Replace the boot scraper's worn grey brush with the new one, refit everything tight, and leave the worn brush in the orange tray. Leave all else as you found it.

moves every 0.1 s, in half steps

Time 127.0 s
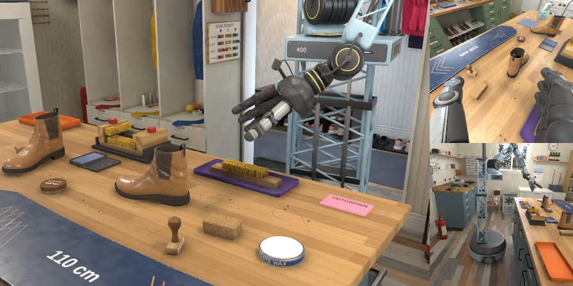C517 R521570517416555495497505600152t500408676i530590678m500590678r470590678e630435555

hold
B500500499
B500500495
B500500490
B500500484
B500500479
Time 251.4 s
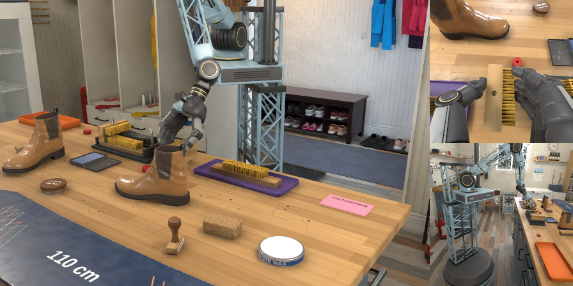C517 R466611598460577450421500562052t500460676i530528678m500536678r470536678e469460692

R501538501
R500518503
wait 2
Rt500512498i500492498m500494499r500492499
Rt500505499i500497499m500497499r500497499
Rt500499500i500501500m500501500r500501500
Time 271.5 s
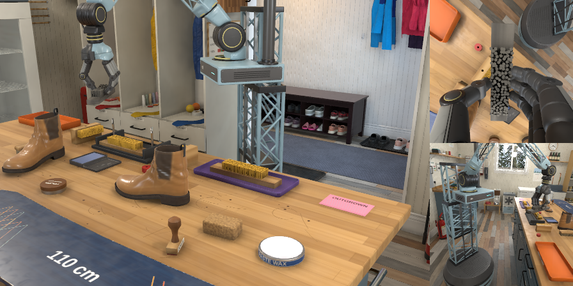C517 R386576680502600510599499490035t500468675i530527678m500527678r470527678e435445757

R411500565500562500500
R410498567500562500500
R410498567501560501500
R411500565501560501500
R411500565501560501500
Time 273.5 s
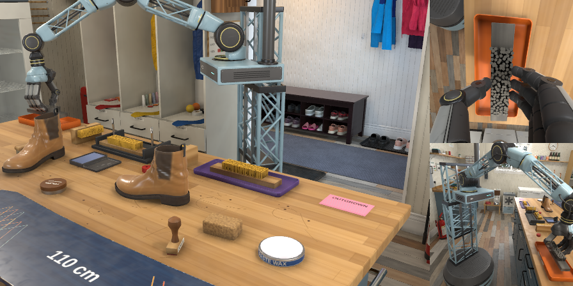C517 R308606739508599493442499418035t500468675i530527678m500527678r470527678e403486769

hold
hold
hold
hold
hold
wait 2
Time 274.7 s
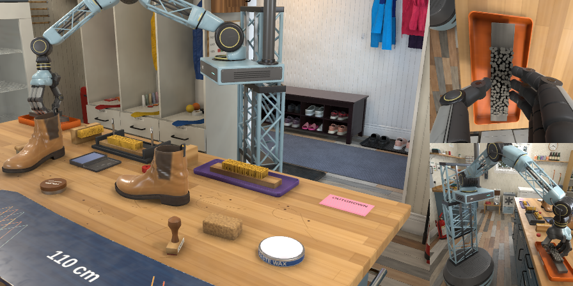C517 R310611739502599484440489420035t500468675i530527678m500527678r470527678e404483776

R501538501
R501528499
R500518500
hold
R501504501
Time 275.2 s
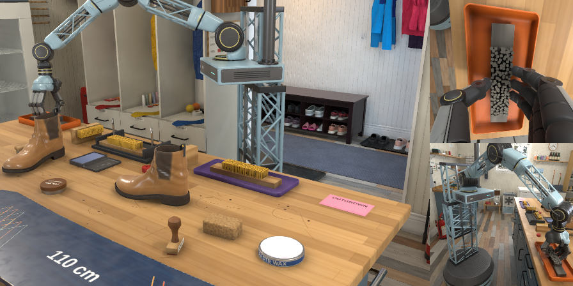C517 R310617739502599483441487421035t500469675i530527678m500527678r470527678e402486776

hold
hold
R500498500
hold
R500500500
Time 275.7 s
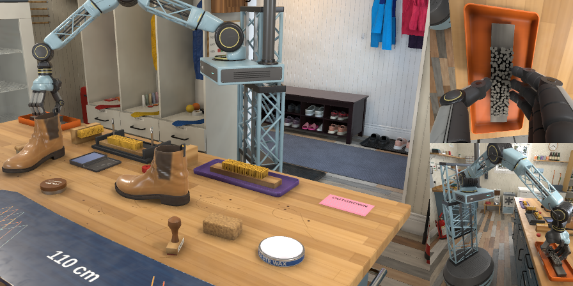C517 R310617739502599483440487421035t500469675i530527678m500527678r470527678e402486776

hold
Rt500508498
R500502500t500503499i500497499m500497499r500498499
R501504501t500499500i500501500m500501500r500501500
hold
R501504501t500499500i500501500m500501500r500501500
Rt500499500i500501500m500501500r500501500
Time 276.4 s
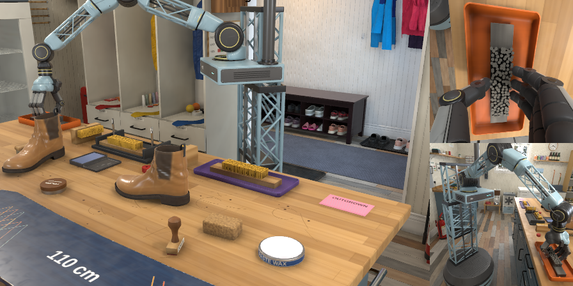C517 R310618739502599483440487421038t500467675i530529678m500529678r470529678e402486777

Rt500498500i500502500m500502500r500502500
Rt500495500i500504500m500504500r500504500
Rt500496500
Rt500498500i500504500m500504500r500503500
Rr500502500
hold
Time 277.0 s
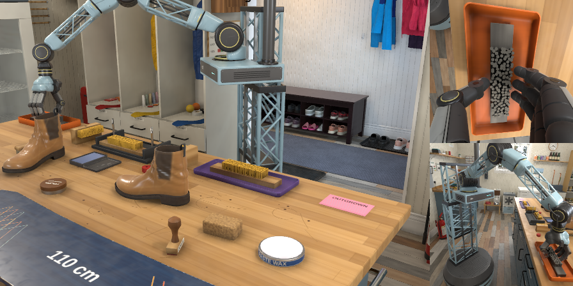C517 R310618739502599483441487421048t500463675i530535679m500534678r470534678e402486777

R500498500
R500480500
R500456500
R507438495499498501500
R516436488499494501500
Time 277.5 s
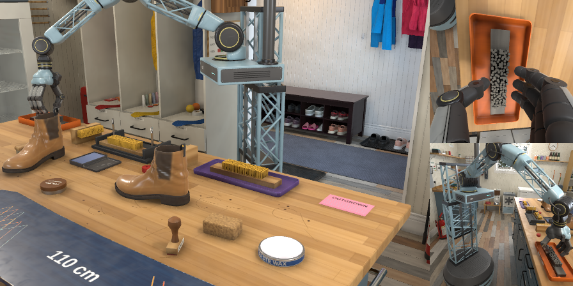C517 R311609739501598482441486420048t500463675i530535679m500535678r470534678e404481777

R540450468502482504500
R568466446503472506500
R591474426505462507500
R602476420505458510500
R605478417505456510500
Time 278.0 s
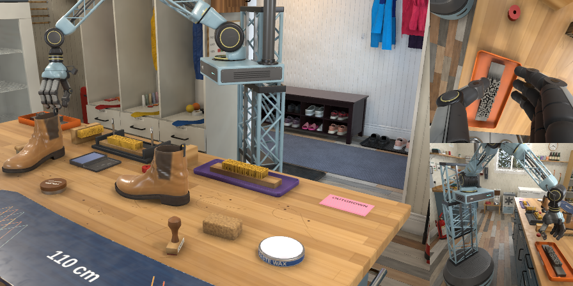C517 R328601725499599485464486408048t500463675i530535679m500535678r470534678e414465772

R608478417505456507500
R606478415505456507500
R605478417505456507500
R605478417505456507500
R605478417506456505500
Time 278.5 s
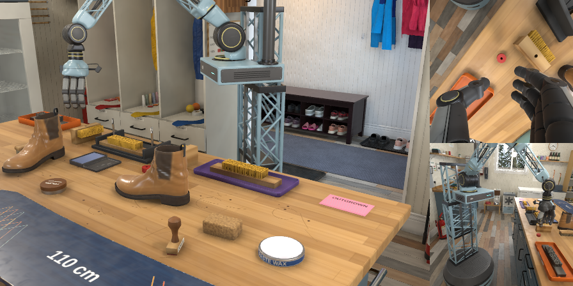C517 R359595701496599489508490401048t500463675i530535679m500535678r470534678e427450762

R605482417506456505500
R606484415506456505500
R608490417506454505500
R606492415506454505500
R606496415507456504500
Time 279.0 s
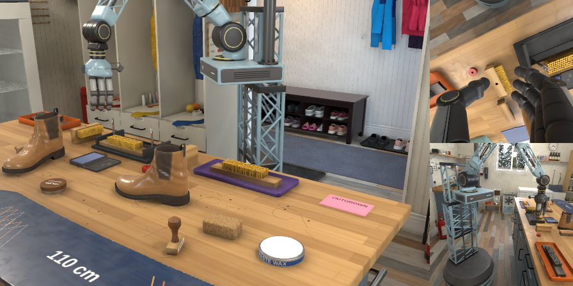C517 R386592678494600493548497412048t500463675i530535679m500535678r470534678e439443750

R605498417507456504500
R606500418507456504500
R608500417507456504500
R606500416507456504500
R606500415507456504500
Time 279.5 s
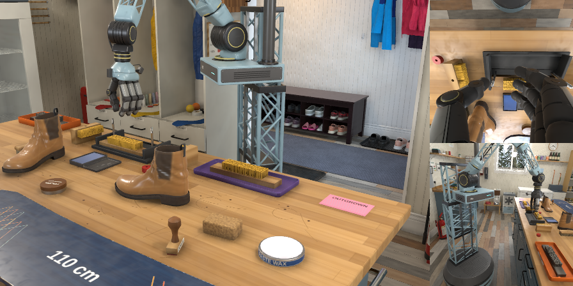C517 R414592657492600498578505438048t500463675i530535679m500535678r470534678e448441736

R606500415507456504500
R606498416507456501500
R605500417507456501500
R605500417509456502500
R606500416509456502500
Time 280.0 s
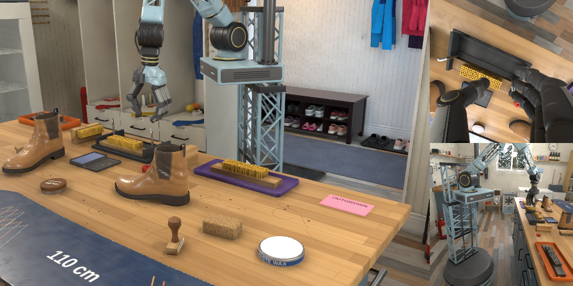C517 R441592634490599502596510474048t500463675i530535679m500535678r470534678e455445720

R608502414509456502500
R605506417508456500500
R605508417508456500500
R605512417508456500500
R606516415508456500500
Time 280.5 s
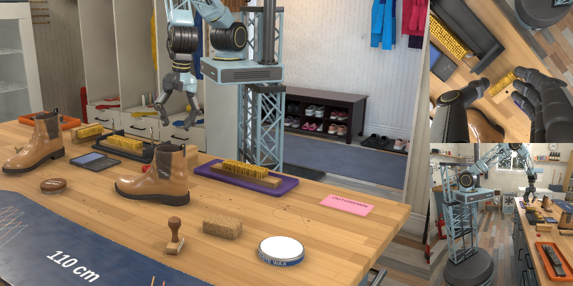C517 R469594612488599506598511515048t500463675i530535679m500535678r470534678e462455701

R606520415508456500500
R605520417508456500500
R605520417510456501500
R605520417511458499500
R605522417510458498500
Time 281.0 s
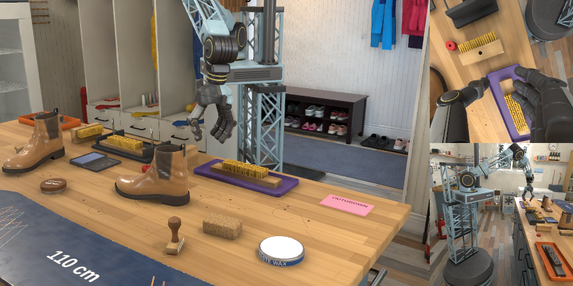C517 R494599592485598511587508549048t500463675i530535679m500535678r470534678e474473680

R604522418508456497500
R600520423508458497500
R593518427507462498500
R572514444506470500500
R551510462504480498500
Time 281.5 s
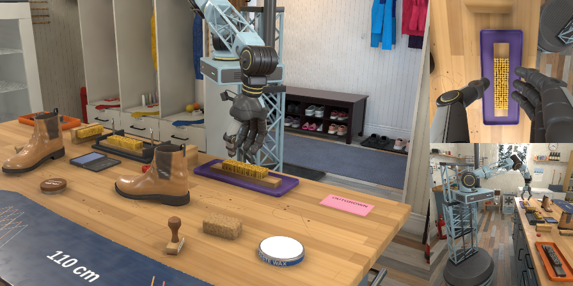C517 R519604572483597514563500577048t500463675i530535679m500535678r470534678e492493664

R523504480501490499500
hold
hold
R499498501
Rt500499500r500501500
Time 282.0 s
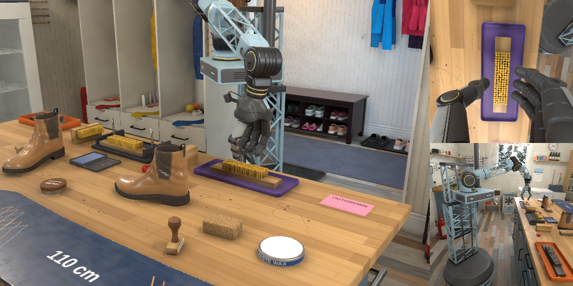C517 R521604570483598514561499579048t500463675i530535679m500535678r470534678e495497662

R503514500
R506530503
R506544503
R504546501
R501544501
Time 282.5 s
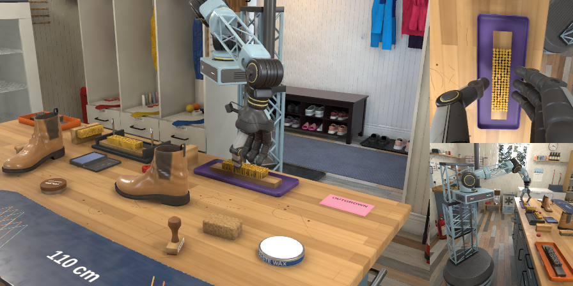C517 R522614571483598514561499579049t500463675i530535679m500535678r470535678e496501661

R501536501e497526492
R500522500
hold
hold
hold
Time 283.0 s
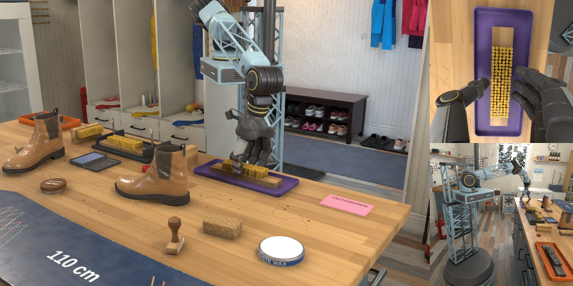C517 R522618571483598514561500579049t500463675i530535679m500535678r470535678e496505660

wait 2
Rt500502500i500496499m500496499r500497500
Rt500504500i500494499m500494499r500495500
Rt500504501m500495500
Rt500504500i500495500m500496500r500495500
Rt500504500i500496500m500496500r500495500
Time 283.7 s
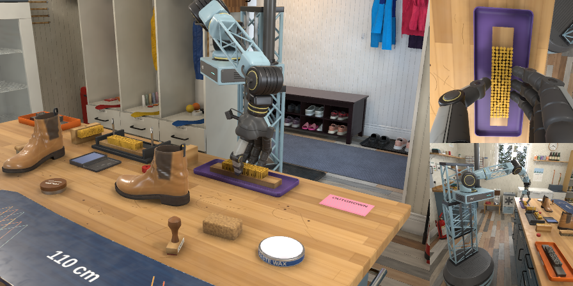C517 R522618571483598514561500579040t500466676i530529678m500529678r470530678e496504660

Rt500505500i500496500m500495500r500495500
Rt500499500i500501500r500499500
Rt500503499i500499499m500499499r500499499
Rt500508498i500496499m500498499r500497499
Rt500513497i500494499m500496499r500495499
R499490501m500495499r500495499
R499468501i500494499m500494499r500494499
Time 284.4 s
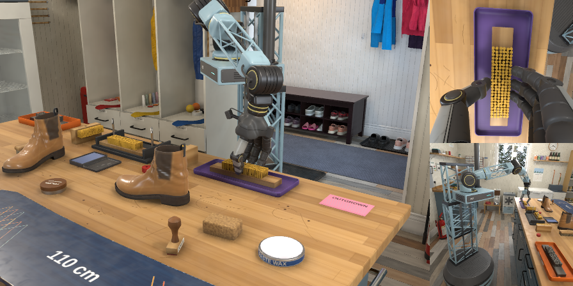C517 R522617571483598514561499579036t500469676i530528678m500528678r470528678e496504660

R496446504i500493498m500493498r500493498
R485434513
R467434527
R447436544
R433438556
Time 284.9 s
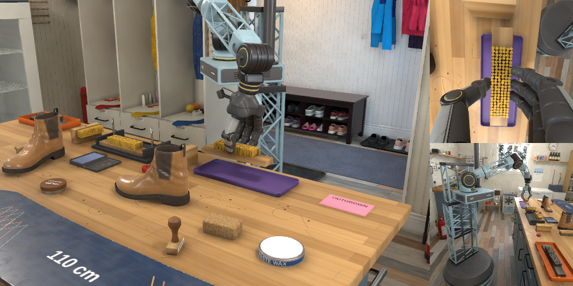C517 R514601577483598513561500579035t500469676i530527678m500527678r470527678e489491666

R427438563
R425442565
R422448565
R420456565e441442560
R417464568e442448561
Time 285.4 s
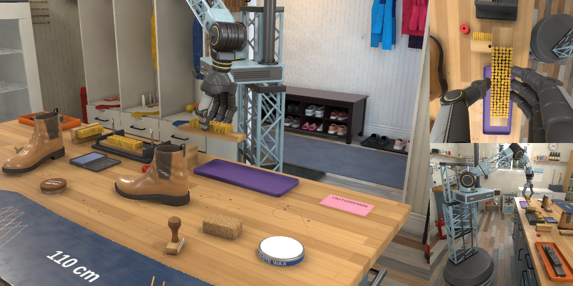C517 R494588594483598513561500579035t500469676i530527678m500527678r470527678e474471681

R416474569e446452562
R417484571e449456562
R416492572
R413496572
R413496572
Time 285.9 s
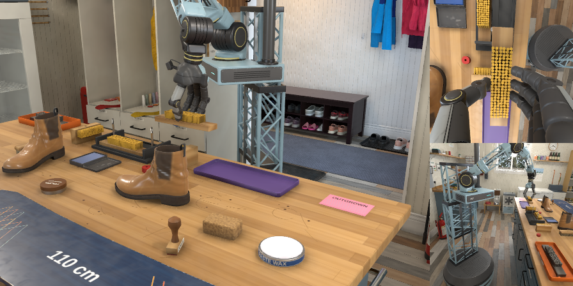C517 R472585613483598513561500579035t500469676i530527678m500527678r470527678e461460698

R414498571
R414498571
R413500572
R413500572
R414500571
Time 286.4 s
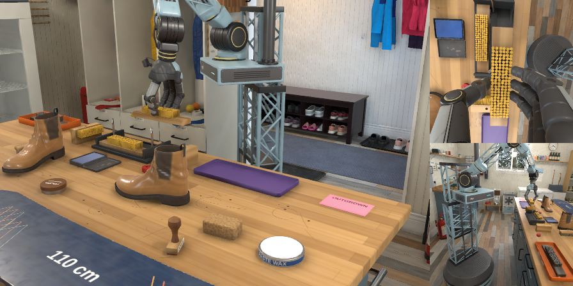C517 R452586629483598514562500579035t500469676i530527678m500527678r470527678e451452714

R414500571
R414500571
R420506565
R439524553
R459542533
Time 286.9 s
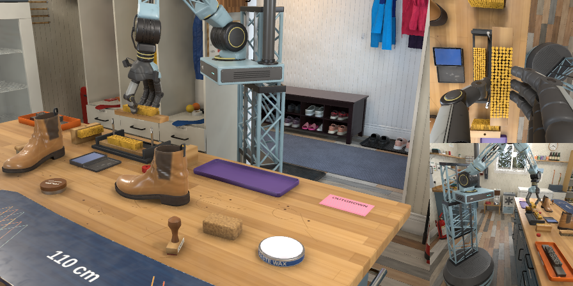C517 R430589647483598514562499579035t500469676i530527678m500527678r470527678e444449727

R481558515
R496562504
R503556500500500500500
R501542501
R500520500
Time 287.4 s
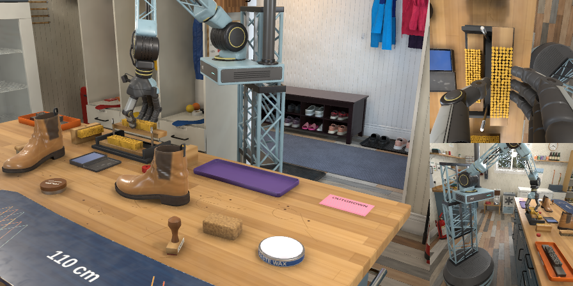C517 R429603648483598514562499579035t500469676i530527678m500527678r470527678e440455723

hold
hold
hold
R499500501499500499500
R499504501497500497500
R499508501494500497500
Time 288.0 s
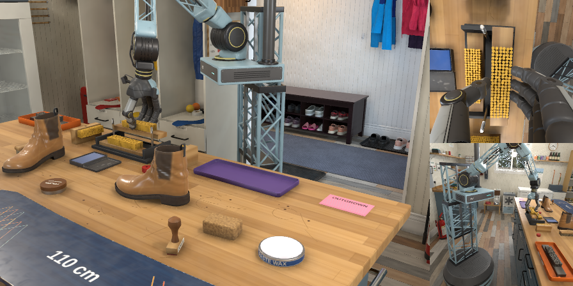C517 R429603648484598513562499579035t500469676i530527678m500527678r470527678e439456723

R499508501493500496500
R499508501
R497508503
R500510500
R500510500
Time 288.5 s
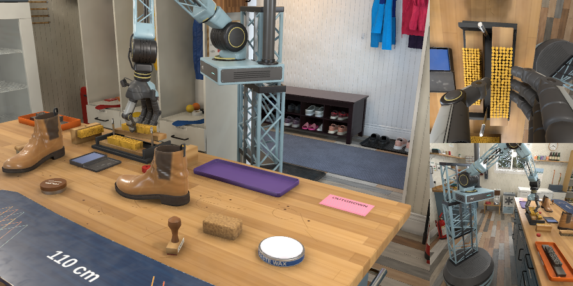C517 R428606648486598510562501579035t500469676i530527678m500527678r470527678e437457724

R499510501
R499510501
R501510501500500503500
R501508501502500504500
R503508500500500506500
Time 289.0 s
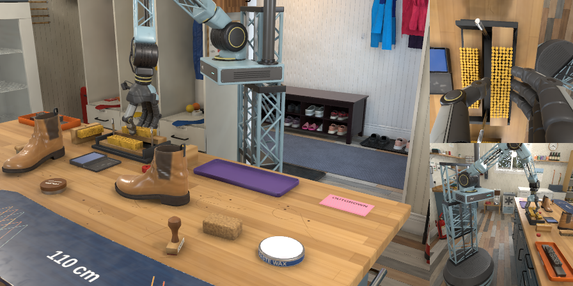C517 R428609649484598511562501579035t500469676i530527678m500527678r470527678e437458722

R503510500497500506500e504502493
R504510501497500506500e505500494
R503508503497500506500
R503508500497500506500
R503510500497500506500
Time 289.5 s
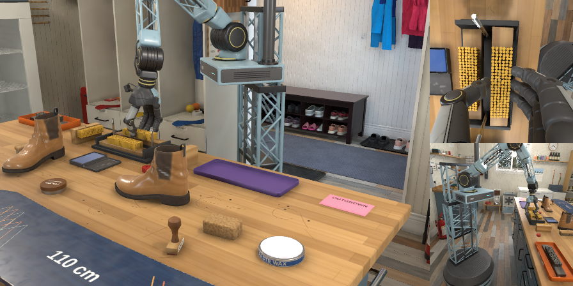C517 R429612649480598509562505579035t500469676i530527678m500527678r470527678e439458719

R501510501
R502508504499500501500
R502506504
R500506500503500497500
R500508497507500495500
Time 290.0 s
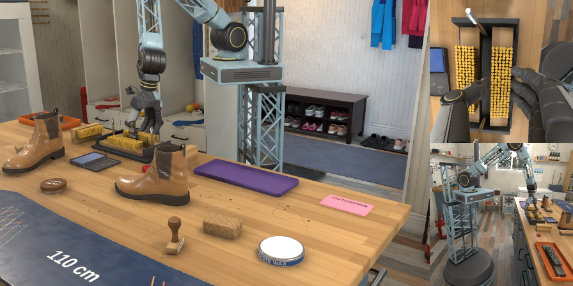C517 R429614649478597509561507579035t500469676i530527678m500527678r470527678e440459718

R496508496508500494500
R497506497507500493500
hold
Rt500512497r500495499
R500500500499500501500
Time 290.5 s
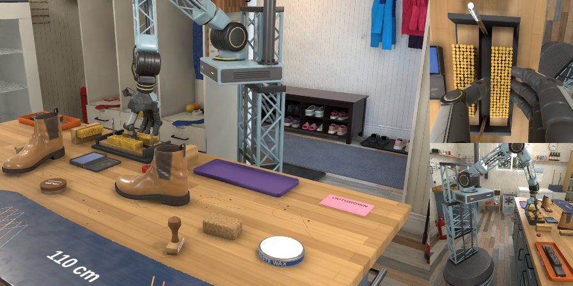C517 R429615648483598513561500579035t500468676i530527677m500527678r470527678e437463717

R501500501
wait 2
R500500500
hold
R501502501499500501500t500508498i500496499m500496499r500496499
Rt500502500i500499500m500499500r500499500
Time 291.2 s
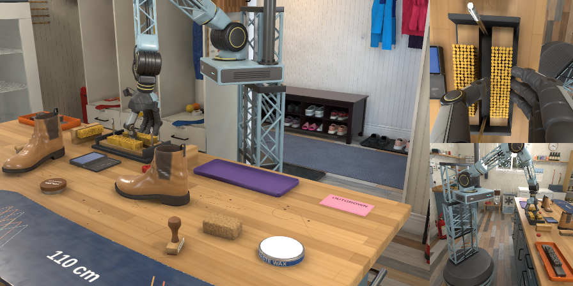C517 R429615648482598512562501579035t500468676i530527677m500527678r470527678e437462717

Rt500499500i500501500m500501500r500501500
hold
Rt500500499i500501500m500501500r500501500
R499500501t500499500i500501500m500501500r500501500
Rt500497500i500504500m500504500r500504500
Rt500496500i500504500m500504500r500506500
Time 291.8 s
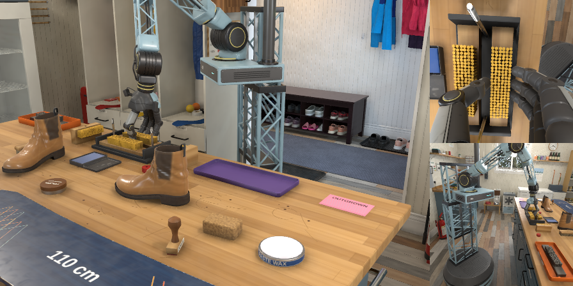C517 R429615649482598512561502579042t500465676i530530678m500530678r470531678e437462717

Ri500504500m500504500r500504500
Rt500499500i500503500m500503500r500503500
hold
Ri500502500
R500492500m500501500
R500470500
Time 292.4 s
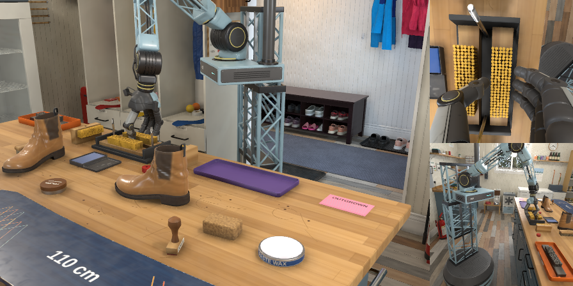C517 R429614648482598512562502579048t500463676i530534678m500534678r470534678e437462717

R501448501499502501500
R503434500493510502500
R504432496484526499500
R507436490473558491500
R512444484462588482500
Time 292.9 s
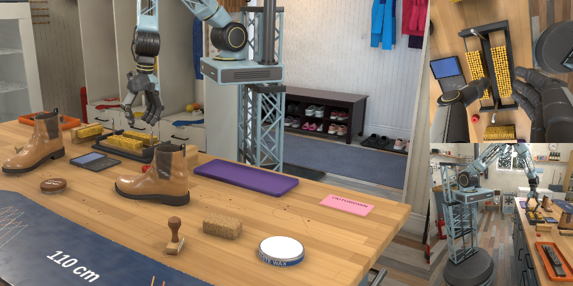C517 R430598647486599502582510557048t500463676i530534678m500534678r470535678e442451726

R516452479458606472500
R520460475457610467500
R524470470461612462500
R527480465465610458500
R531490460468610452500
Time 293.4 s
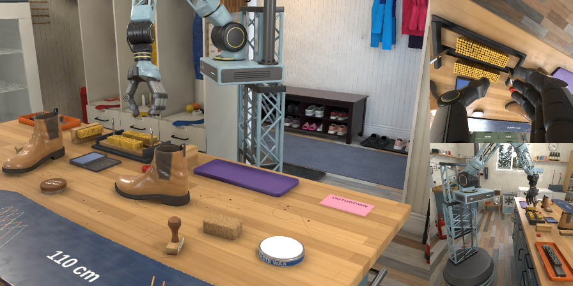C517 R437590638504596471591485462048t500463676i530535678m500534678r470535678e445442738

R533498457469608448500
R535502456473606446500
R536502454477606444500
R537502453479604443500
R539502454479602443500
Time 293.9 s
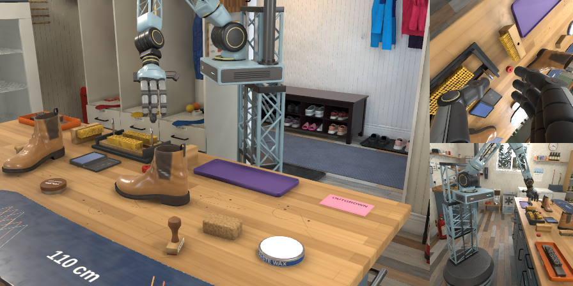C517 R445589627507584446519446418048t500463676i530535678m500534678r470535678e444443739

R539504454482598443500
R540506453483596444500
R539508451485596446500
R540510453486596447500e480540460
R539516454486594447500e472550453
